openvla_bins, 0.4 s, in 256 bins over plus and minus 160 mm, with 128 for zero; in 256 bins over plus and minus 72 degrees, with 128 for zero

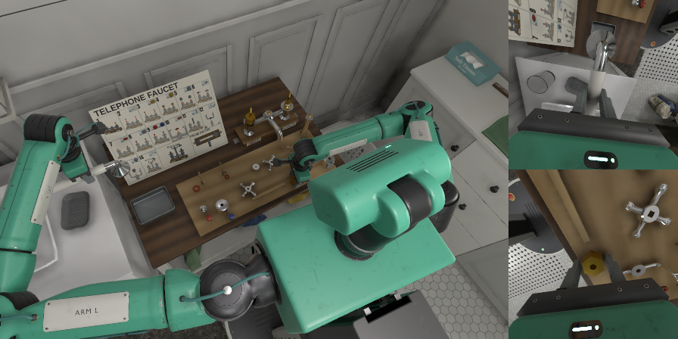R 160 38 1246, -6 47 88, -26 -86 44, 47. L -456 14 862, -7 46 88, 49 78 -38, 23. Base. Camera 1141, 7 -46 -88

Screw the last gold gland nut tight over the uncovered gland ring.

129 128 128 128 128 128 17 128 128 128 128 128 128 0 128 128 128
